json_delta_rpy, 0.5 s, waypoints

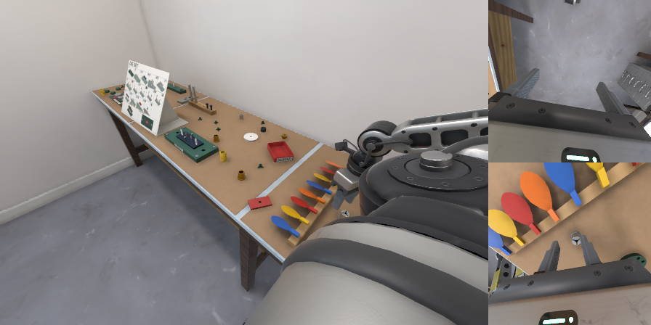R 123 -485 853, 0 0 -100, -35 -94 0, 40. L 449 187 1144, 0 0 -100, 0 100 0, 110. Base. Head -46 40. Camera 99 -61 1267, 53 -55 -64, -72 -70 0

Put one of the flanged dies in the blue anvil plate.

{"right": {"position": {"x": -21.3, "y": -4.7, "z": -19.3}, "rotation": {"roll": -0.4, "pitch": 0.3, "yaw": -1.7}}, "left": {"position": {"x": 0.2, "y": 0.0, "z": -0.4}}, "base": {"forward": 0.1, "left": 0.0, "turn_left": 0.0}, "head": {"pan": 0.1, "tilt": 0.0}}
